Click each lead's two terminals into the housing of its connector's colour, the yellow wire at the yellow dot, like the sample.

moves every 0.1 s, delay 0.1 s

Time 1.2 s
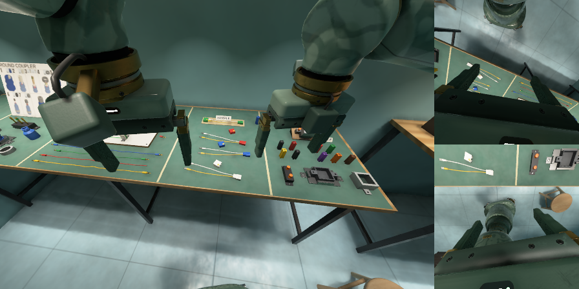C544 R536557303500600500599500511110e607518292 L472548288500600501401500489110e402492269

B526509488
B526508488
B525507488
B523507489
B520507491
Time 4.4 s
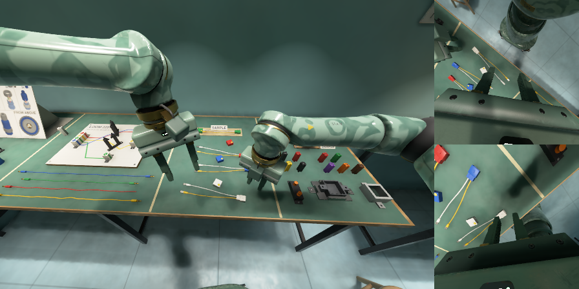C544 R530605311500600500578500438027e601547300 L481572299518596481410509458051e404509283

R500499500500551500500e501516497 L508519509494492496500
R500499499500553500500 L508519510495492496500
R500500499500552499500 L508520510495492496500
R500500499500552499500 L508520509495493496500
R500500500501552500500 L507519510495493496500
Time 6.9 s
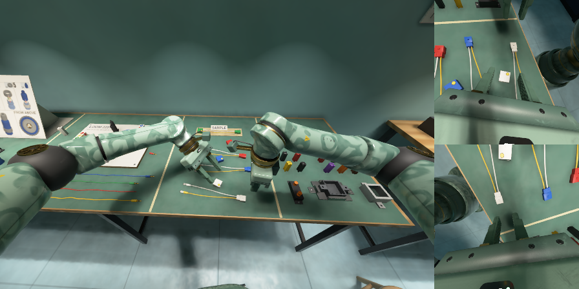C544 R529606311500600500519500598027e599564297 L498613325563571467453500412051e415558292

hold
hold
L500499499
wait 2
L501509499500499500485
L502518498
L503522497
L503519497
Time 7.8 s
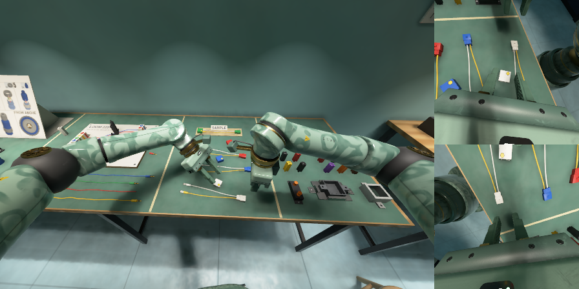C544 R529606311500600500519500598027e600564297 L499617324563571467454500411036e416561292

L502516498
L502511498500499500500
L501505499
hold
L500500500
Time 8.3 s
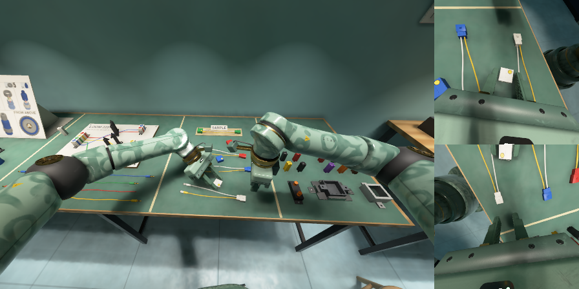C544 R529606311500600500519500598027e599564297 L500624323563571468455500411036e418565291

L500500500500500500465
hold
hold
hold
R493499501500500500515 L497495499500499500500
R481499503 L491488499500497500500
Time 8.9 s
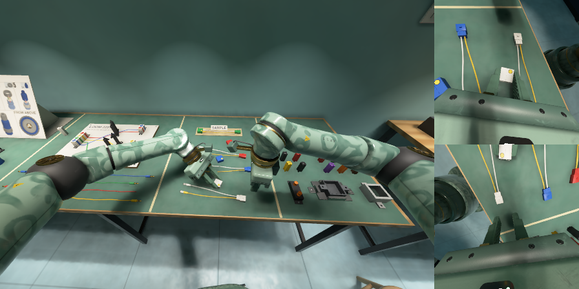C544 R529606311500600500519500598027e599564297 L500625323563571468455500411026e418565291

R467500504 L482484500501496500500
R456501506 L472484500500495500500
R450502507 L465487500500494500500
R449503508 L462490500500494500500
R449505508e451497512 L462494500500495500500
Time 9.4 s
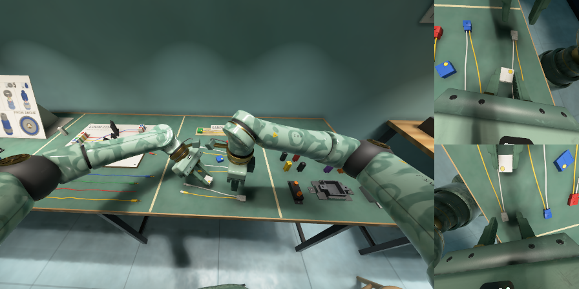C544 R512606314500600499519501598042e582565304 L489618323565571473462500407026e405561287

R449507507e451494509 L462497499499495500500
R449509508501500500500 L462500499499494500500
R450512508 L462502499500494500500
R455515507 L465504500500494500500
R462517505e463500495 L469505500500494500500
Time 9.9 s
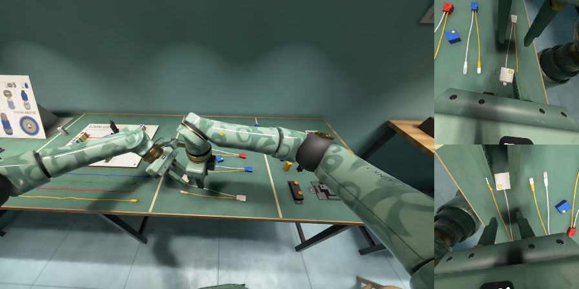C544 R485611318501600500519500598042e556564308 L469617323568571480472500404026e390559278

R471516504e472500495 L476506500500495500500
R480514503 L483506500500496500500
R489511502 L491505500500497501500
L496502500500498501500
hold
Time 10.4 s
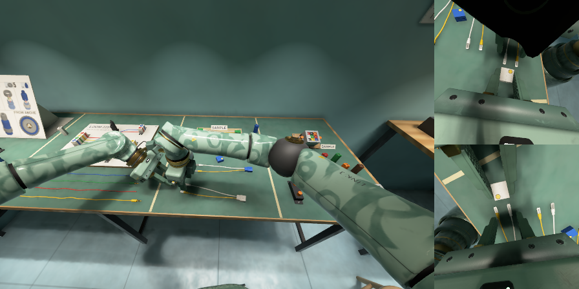C544 R471619320501600500519500598042e541565305 L457620323569571486481500402026e384559271

hold
hold
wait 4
R507503501500500500475
R514508503
R514513503
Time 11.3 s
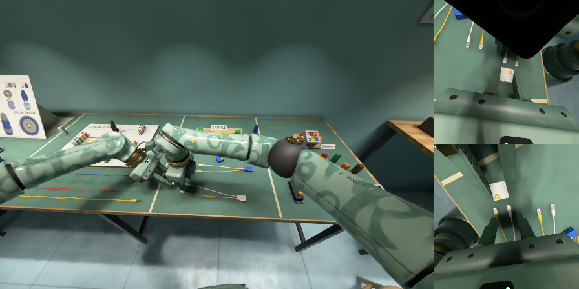C544 R472619321500600500519500598039e543565305 L457620323569571487481500402026e384559271

R508516501
R502513500500500501500
R501509500
hold
hold
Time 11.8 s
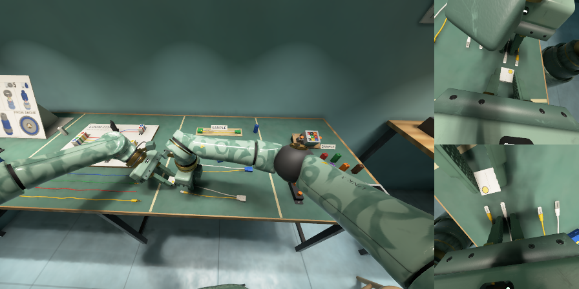C544 R476626322500600500519500598017e546570304 L457620323569571487481500402026e384559271

hold
R500501499500500500484
hold
hold
hold
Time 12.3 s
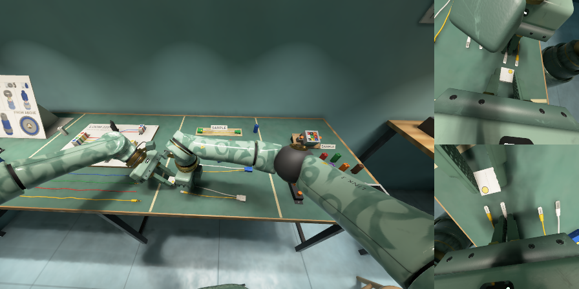C544 R476626322499600500519500598005e546570304 L457620323569571487481500402026e384559271

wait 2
R501497500 L503500500
R501492500 L506501499500500499500
R500489500 L508501499
R500490499 L508500498
R500492499 L506500498
R500494500 L504500499
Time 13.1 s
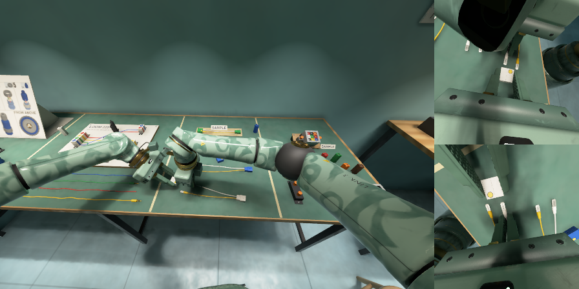C544 R476623322499600500519500598005e547568305 L459620323570570487481500402026e385560272

L502500499
hold
R500499499
hold
hold
hold
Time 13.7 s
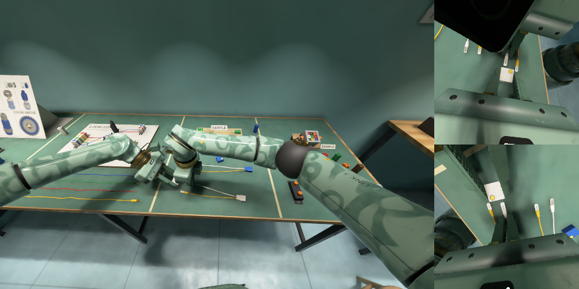C544 R476621322499600500519500598005e547567305 L461621323570570487481500402026e385560272

hold
L502499500
L503499500
L505499499
L506499498
L508499498e502497503
L509499498
